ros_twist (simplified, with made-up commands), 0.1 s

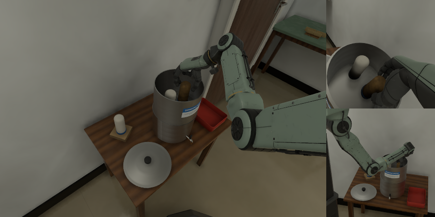R 672 -39 912, -1 0 -100, 68 73 0, 56, tips 20 19 149, 31 93 150, 8 94 149, -13 48 79. Base. Camera 101 247 1434, 64 -21 -74, -23 -97 7

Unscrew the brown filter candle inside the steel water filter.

twist: {linear: {x: 0.003, y: 0.000, z: 0.002}, angular: {x: -0.02, y: -0.03, z: -1.33}}
gripper: {position: 0.056}
thumb: {thumb_x: 0.000, thumb_y: 0.000, thumb_z: 0.000}
index: {index_x: 0.000, index_y: 0.000, index_z: 0.000}
middle: {middle_x: 0.000, middle_y: 0.000, middle_z: 0.000}
ring: {ring_x: 0.000, ring_y: 0.000, ring_z: 0.000}
cmd_vel: {linear: {x: 0.000, y: 0.000}, angular: {z: 0.00}}
